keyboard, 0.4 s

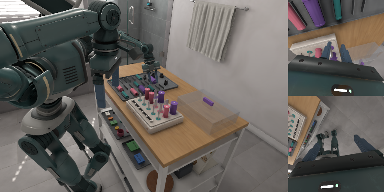R -89 283 463, 0 100 0, -18 0 -98, 110. L 90 551 1055, 26 93 -26, 97 -23 12, 30. Base. Camera 662, 2 53 85, 100 -5 0

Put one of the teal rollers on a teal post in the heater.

L> a11 f26 w61 k15 q9 j2
